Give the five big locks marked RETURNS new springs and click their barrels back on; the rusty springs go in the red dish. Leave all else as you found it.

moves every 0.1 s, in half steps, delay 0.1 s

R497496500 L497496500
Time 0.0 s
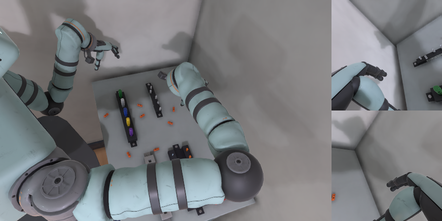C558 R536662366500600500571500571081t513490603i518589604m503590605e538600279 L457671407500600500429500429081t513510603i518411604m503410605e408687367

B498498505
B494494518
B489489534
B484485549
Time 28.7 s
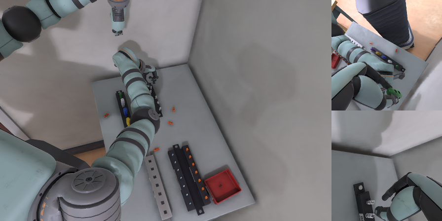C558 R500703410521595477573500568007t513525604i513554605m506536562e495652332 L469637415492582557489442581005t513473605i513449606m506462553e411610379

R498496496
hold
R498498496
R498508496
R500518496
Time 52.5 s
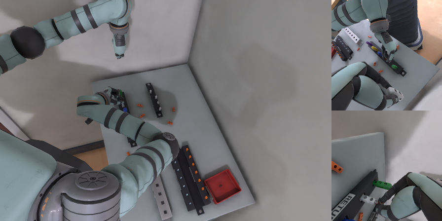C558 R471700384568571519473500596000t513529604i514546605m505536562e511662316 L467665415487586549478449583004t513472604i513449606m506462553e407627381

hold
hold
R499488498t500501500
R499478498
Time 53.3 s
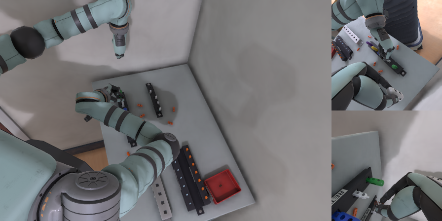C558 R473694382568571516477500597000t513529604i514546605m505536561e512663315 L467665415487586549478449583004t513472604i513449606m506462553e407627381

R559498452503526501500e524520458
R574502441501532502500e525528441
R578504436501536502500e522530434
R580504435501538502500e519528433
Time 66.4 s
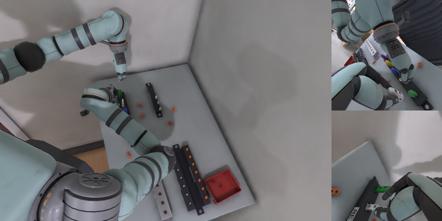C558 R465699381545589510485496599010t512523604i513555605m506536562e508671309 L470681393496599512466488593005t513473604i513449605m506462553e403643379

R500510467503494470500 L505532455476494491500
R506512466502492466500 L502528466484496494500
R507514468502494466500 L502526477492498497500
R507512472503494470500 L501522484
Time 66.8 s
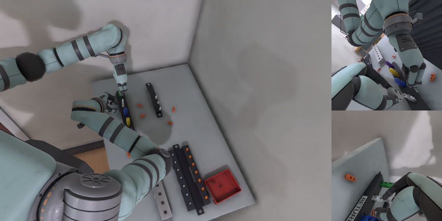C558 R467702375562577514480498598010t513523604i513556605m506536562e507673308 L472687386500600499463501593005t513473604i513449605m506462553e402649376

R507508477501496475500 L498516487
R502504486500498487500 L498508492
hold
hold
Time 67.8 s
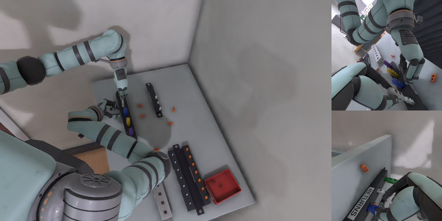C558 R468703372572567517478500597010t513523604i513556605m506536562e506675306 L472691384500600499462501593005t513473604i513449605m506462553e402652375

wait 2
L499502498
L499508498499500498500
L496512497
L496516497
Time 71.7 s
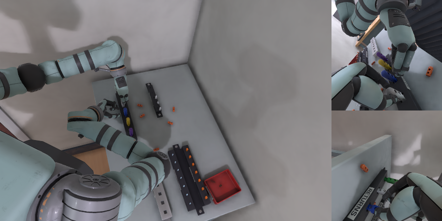C558 R468703371572567517478500597010t513523604i513556605m506536562e506675306 L472702384501600498456502590003t513472604i513451605m506463553e401656372

L496504497
L498498496
L499498498
hold
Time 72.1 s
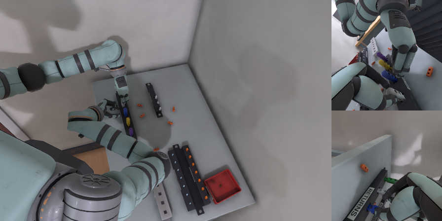C558 R468703372572567517478500597010t513523604i513556605m506536562e506675306 L472702384501600498456502590003t512472604i513451605m506463553e401657372

R499496498
hold
Lt503477490i504521490
Lt501492498i501507498
L498498496t500501500i500499500
Lt500501500i500499500
Lt500501500i500498500
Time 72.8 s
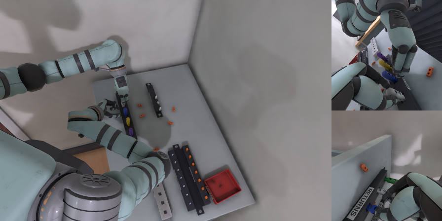C558 R468703372572567517478500597010t513523604i513556605m506536562e506675306 L472702384501600498456502590006t512475604i513449605m506463553e401657372

Lt500502500i500498500
L499494498t501505500i500495500m500500501
L499482498i500495500m500502503
L498470496m500502506
L498464492500502500500t500501500m499501506
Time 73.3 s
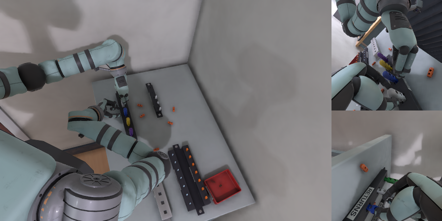C558 R468703372572567517478500597010t513523604i513556605m506536562e506675306 L472699384501600498456502590012t513479604i513444605m506464555e400656373

R501498497 L502462486500504500500t500499500m499500505
R509504500 L509474467503508501500t500499500m499499504
R514512502 L513490452503512501500m500499503
R519516502e518486505 L513502454500510500500i499500500
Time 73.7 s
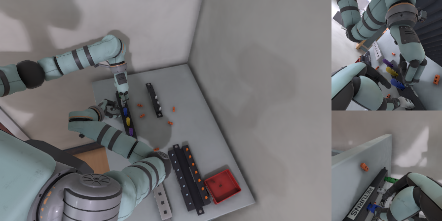C558 R469704372572567517478500597010t513523604i513556605m506536562e507674305 L473694381501600499459501591013t513479604i513443605m505464560e401655373

R521518503e520484506 L511510464500508500500
R520516504 L506520480
R514512502 L500526491
R507504501 L496524497
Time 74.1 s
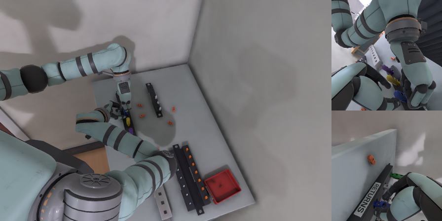C558 R474709373572567517478500597010t513523604i513556605m506536562e511672306 L476697373500600499465501594013t513479604i513443605m505463562e403658370

L496520500
L497510499
hold
hold
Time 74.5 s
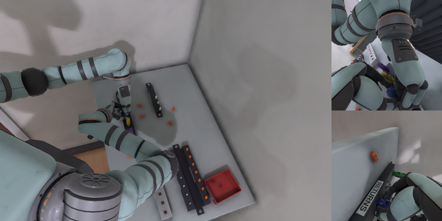C558 R475709373572567517478500597010t513523604i513556605m506536562e512671305 L476701373500600499465501593013t512478604i512443605m505463562e403659369

Rt500502500i500497500 Lt500497500i500502500
R499498498t500505500i500495500 Lt500495500i500504500
Li500504500
R497498499i501494500 Lt500496500i500505500
Rt500499500i501494500 Lt500496500i500505500
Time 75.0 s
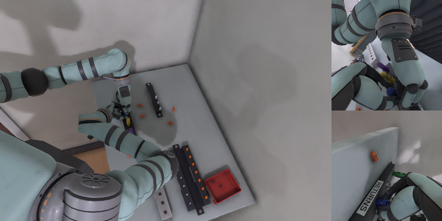C558 R475709373572567517478500597005t512526604i513552606m506536562e511672305 L476701373500600499465501593007t512474605i513447605m505463562e403659369

Ri501494500 Lt500501500i500505500
Rt501506499i501493498 Lt500499500i500501500
Rt502520493i503481491m500500498 Lt501487495i502512495m500500499
Rt504531486i506471483m500500497 Lt503474489i504523489m500500497
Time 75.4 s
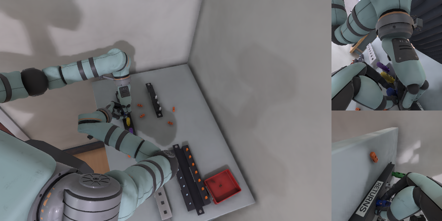C558 R475709373572567517478500597004t513526605i515549606m506536562e511671306 L476701373500600499465501593005t512474605i513449605m505463562e403659369

Rt504534482i506469480 Lt505466482i507530482
Ri502471482m500500497 Lt504468484i506530483m500500497
R498506496m500500497 Lm500500497
R500508496i506473484
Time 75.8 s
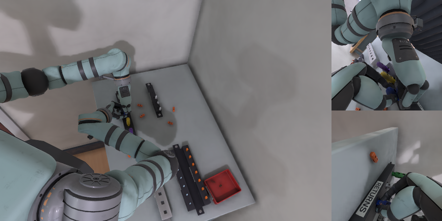C558 R474709373572567517478499597000t513529604i514546604m506536558e511672305 L475701373500600499464501593002t512471604i513450605m505463558e403659369

R502512495m500500497 L499494498502494499500m500500497
R502514495 L499490498500488500500
Rt504531484i506471482m500500497 L500484500500490500500
L500480500t506469484m500500498
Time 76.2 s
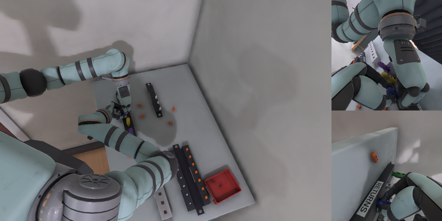C558 R474709373572567518477498597000t512530603i514546604m506537555e511672305 L475700373500600500459500591002t511471604i514450605m505463556e401660369

R503516496 L502478499
L501476497
Rm500501499 L499480498t507468483m500499498
L500486500
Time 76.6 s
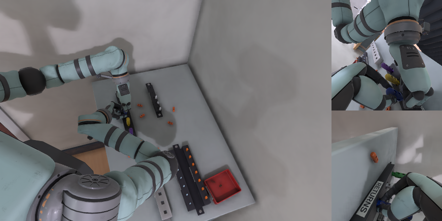C558 R474709373573566518478498597000t512530603i514546604m506537554e511672305 L475697373500600500459500591002t511472604i514450605m505463554e401659370

R503516496496500500500 L501492502
hold
hold
hold
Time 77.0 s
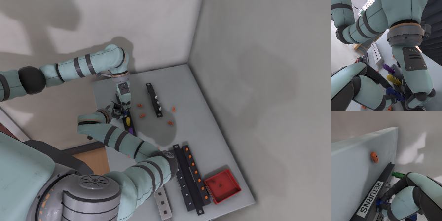C558 R474709373573566518478499597000t512530604i514546604m506538553e511672306 L475696373500600500459500591003t511471604i514450605m505462553e401658371

Lt508469483
hold
L501498502
hold
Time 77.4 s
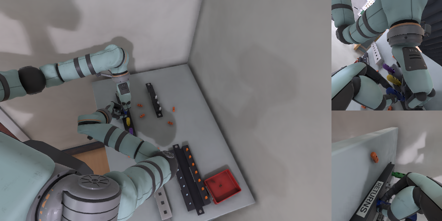C558 R474709373573566518478499597000t512530604i514546604m506538553e511672306 L475696373500600500459500591003t512471604i514450605m505462553e401658371

hold
hold
R501506497t502516494i503484493 Lt504475489i505524488
R501500497t500499500i500499500 Lt502481492i503519492
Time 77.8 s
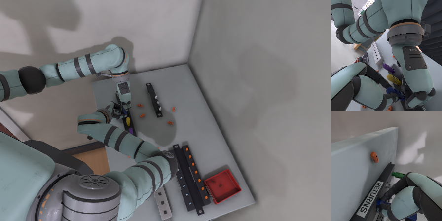C558 R474709373573566517478499597000t512529604i514546604m506538553e511672305 L476696373500600500459500591003t515471604i513450605m505462553e401658371

R501498497i500501500 Lt502484494i503515494
Rt500499500i500502500 L499494498t500487496i501513495
Rt500499500i500502500 L498482496t501489497i497512495
Rt500498500i500503500 L496470497t501490497i499511496
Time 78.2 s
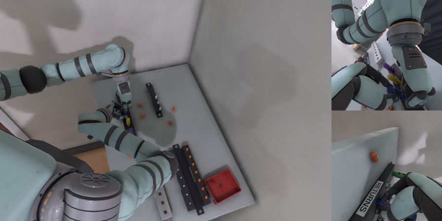C558 R474709373573567517478500597003t512527604i514548605m506538553e511672305 L476696373500600500459500591004t514472604i514449605m505462553e401658371

Rt500496500i499506500m500500502 L496462502t501491497i501509497
R499498498i499507500m500499506 L496460506503502501500i501507497
R500486500501500502500t501498500i499507500m500500505 L491472524510506502500t501492498i501507498
R500474500500500504500i500504501m500500503 L484486545516510506500
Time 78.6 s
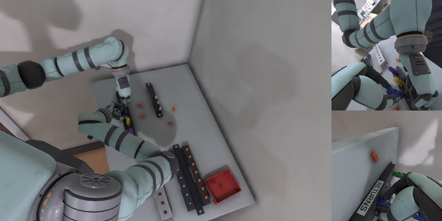C558 R475709373572567517478500597009t512524604i513554605m506537556e511672305 L475688375500600502460498592004t514472604i513449605m505462553e401655373

R499468498498500505500i500501501m500499503e507490505 L477492564524514509500
R499466498i500499500m500499503 L475496574528516509500t500493498
R499468498499500503500i500498500 L473498577528518509500
R497474499500500504500m499500502 L472496576528518509500
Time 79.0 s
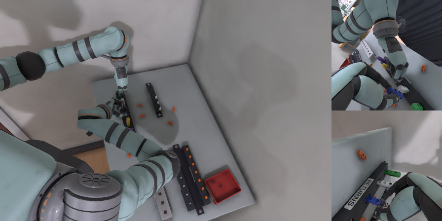C558 R475702373570570516477500597010t513523604i513556605m506536560e513671305 L470687392495597523473477593004t515472604i513449605m505462553e402647377

R497486499 L475496569528516509500i501507498
R499494498m500501502 L479498559523514507500t500494498
L484498541516510506500
L488496526512506503500
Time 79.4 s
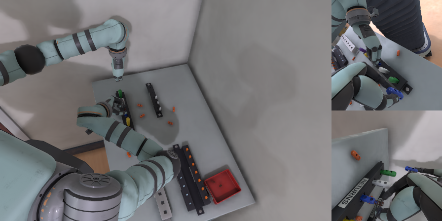C558 R475700373569571516478500597010t513523604i513555605m505536562e513670305 L466687405493592538483462591005t514472604i513449605m505462553e403643379

L494496512
hold
hold
hold
Lt499494498m500500501
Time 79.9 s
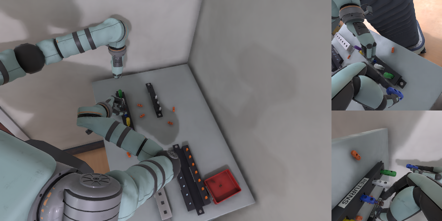C558 R475700373569571516478500597010t513523604i513555605m506537563e513671305 L465687408493591542485458589005t514473604i513449605m505462553e403642379

L496496495
hold
hold
hold
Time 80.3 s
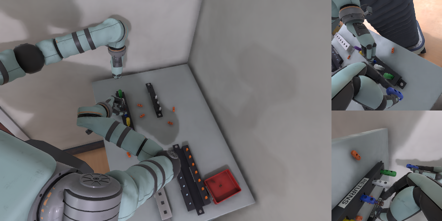C558 R475700373569571516478500597010t513523604i513555605m506537563e513671305 L465687408493591542485458589005t513473604i513449605m505462553e403642379

Rt500504501i500495500
hold
Rt500504500i500494500
Rt500506500i501496500
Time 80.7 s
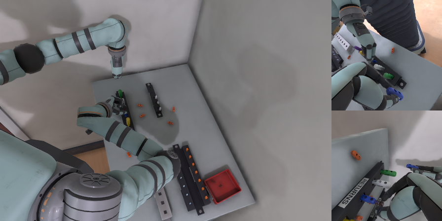C558 R475700373569571516478500597005t513527605i513550606m506537563e513671305 L465687408493591542485458589005t513473604i513449605m505462553e403642379

Rt500502499i500498499m500500499
Rt500502499i500498499
Rt500501500i500499500
Ri500499500
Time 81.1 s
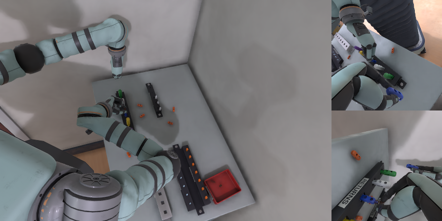C558 R475700373569571516478500597001t513529604i513548605m506537562e513671305 L465687408493591542485458589005t513473604i513449605m505462553e403642379

Rt500501500
Rm500500499
Ri500499500
R498490496
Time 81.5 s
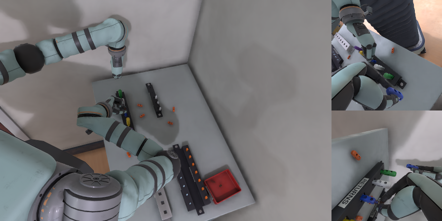C558 R475700373569571516478500597000t513530604i513548605m506537561e513671305 L465687408493591542485458589005t513473604i513449605m505462553e403642379

R498480496
R501470497
R504468494500504500500
R520478482500510500500e506504488
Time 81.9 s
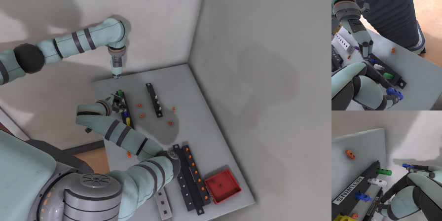C558 R475695372569571515479500598000t513530604i513548605m506537561e513671305 L465687408493591542485458589005t513473604i513449605m505462553e403642379

R538490469500516500500e513508472 Lt499494499i501508498
R558498455501526502500e516518450 L498498496
R574502441503532501500e518522436
R578504436503534501500e519520429
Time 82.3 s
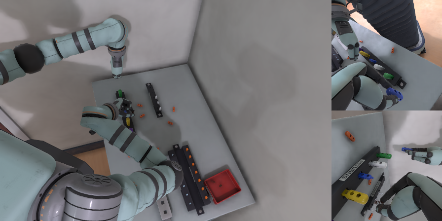C558 R487695363569572504496499600000t513530604i513548605m506537561e516674294 L465687408493591542485458589005t512473605i513450605m505462553e403643379

R581504437501536502500e517516428
R581504437501536502500e515512429
R582506434501536502500e515508429
R582504434501536502500e514502431
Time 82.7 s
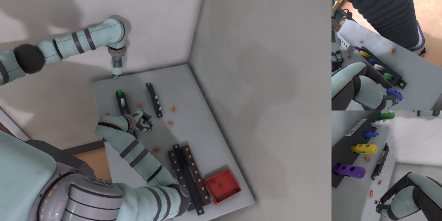C558 R505697348566574486522498597000t513530604i513548605m506537561e520677278 L465687408493591542485458589005t512473605i513450605m505462553e403643379

R583502436500536500500e513498434
R581504437501536502500e512494437
R582504434503536501500e513490439
R582504434501536502500e512486441
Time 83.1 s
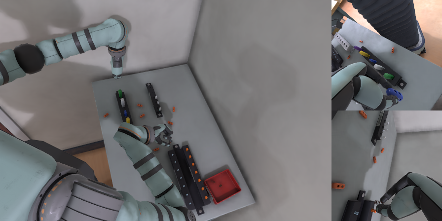C558 R521698336560575472544498590000t513530604i513548605m506537561e523676266 L465687408493591542485458589005t512473605i513450605m505462553e403642379

R583504436501536502500e511484444 Lt501492498
R583504436501536502500e511480448
R582504434501536502500e510478451
R582504434501536502500e510476455
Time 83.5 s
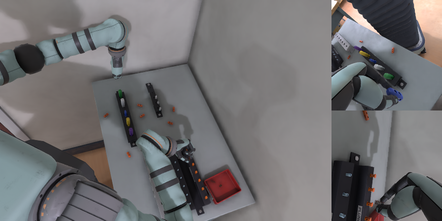C558 R542700319547577456569499572000t513530604i513548605m506537561e526671250 L465687408493591542485458589005t512473605i513449605m505462553e403642379

R584504435501536502500e512474461
R584502435500536500500e512474465
R581502437501536502500e510474471
R572506441501532502500
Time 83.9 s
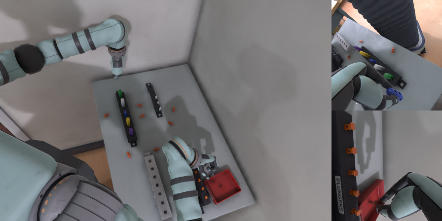C558 R560701305532578446586500551000t513530604i513548605m506537561e529665242 L465687408493591542485458589005t512473605i513449605m505462553e403642379

R561512451502526499500
R540524468502516499500
R520536482500508500500
R505534493500504500500
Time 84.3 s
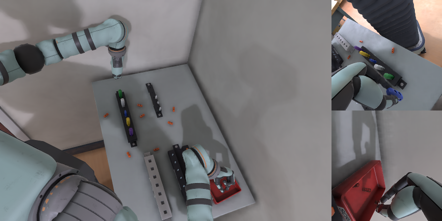C558 R569707297524579443592500538000t513530604i513548605m506537561e529663239 L465687408493591542485458589005t512473605i513449605m505462553e403642379

R499524498
R497512499
hold
hold
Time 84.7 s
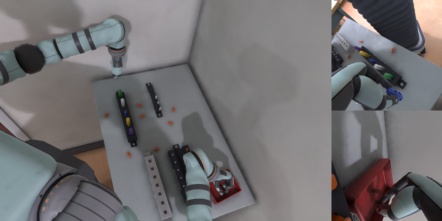C558 R570711297523579443593500538000t513530604i513548605m506537561e529664239 L465687408493591542485458589005t512473605i513449605m505462553e403642379

hold
Lt502493498i501507498
hold
R496494500
hold
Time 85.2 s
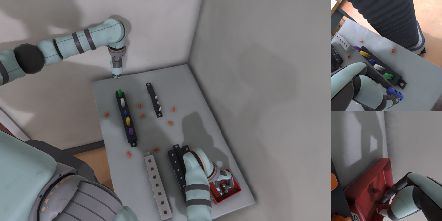C558 R569711297523579443593500538000t513530604i513548605m506537561e529664239 L465687408493591542485458589005t513473605i513449605m505462553e403642379

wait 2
R498498501
Ri500499500
R497498499t500499500i500501500
R497494499t500498500i500502500
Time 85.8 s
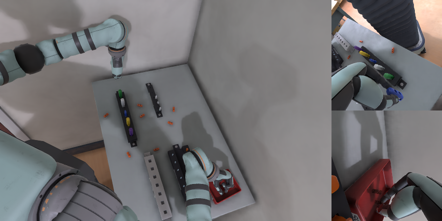C558 R569711297523579443593500538000t513530604i513548605m506537561e529664240 L465687408493591542485458589005t513473605i513449605m505462553e403642379

R497482499t500497500i500503500
R497466499t500496500i499505500e509490500
R495452503500498500500i499505500m500500501
R490446511
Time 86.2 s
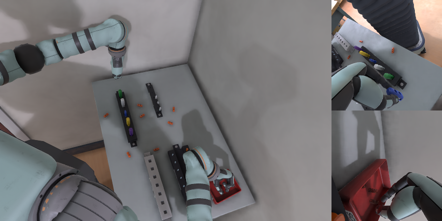C558 R569706297523579443592500538005t513526604i513551605m506537561e530662239 L465687408493591542485458589005t513473605i513449605m505462553e403643379

R479460530501494502500
R464480550503488501500
R453490569504482503500
R447496579504480505500e496524557
